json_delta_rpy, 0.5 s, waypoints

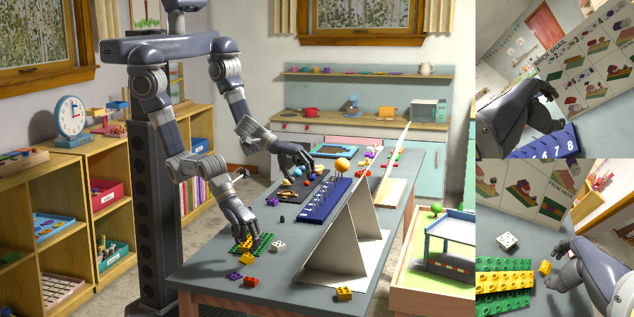R 529 -324 794, 1 1 -100, 97 -23 0, 46, tips 15 17 124, 24 77 125, 6 78 126, -10 40 66, -22 39 59. L 537 -22 912, 40 6 -92, -89 -21 -40, 46, tips 15 -16 124, 24 -77 126, 6 -77 125, -10 -41 66, -21 -39 60. Base. Camera 1348 -1513 1444, -56 79 -27, 82 57 -3

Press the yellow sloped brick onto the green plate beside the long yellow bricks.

{"right": {"position": {"x": 2.9, "y": 0.1, "z": -3.9}, "rotation": {"roll": 1.1, "pitch": -0.4, "yaw": -0.5}, "grip": 0.38, "thumb": {"thumb_x": 0.0, "thumb_y": 8.0, "thumb_z": -1.0}, "index": {"index_x": -1.0, "index_y": -3.0, "index_z": 0.0}, "middle": {"middle_x": 0.0, "middle_y": -5.0, "middle_z": -1.0}, "ring": {"ring_x": 0.0, "ring_y": 0.0, "ring_z": -2.0}, "little": {"little_x": 0.4, "little_y": 0.0, "little_z": -0.8}}, "left": {"position": {"x": 0.1, "y": -0.1, "z": -0.1}, "thumb": {"thumb_x": -0.4, "thumb_y": 0.1, "thumb_z": 0.0}, "index": {"index_x": 0.4, "index_y": -0.5, "index_z": 0.0}, "middle": {"middle_x": 0.0, "middle_y": -0.1, "middle_z": 0.0}, "little": {"little_x": 0.6, "little_y": 0.0, "little_z": -0.6}}, "base": {"forward": 0.2, "left": 0.0, "turn_left": 0.0}}
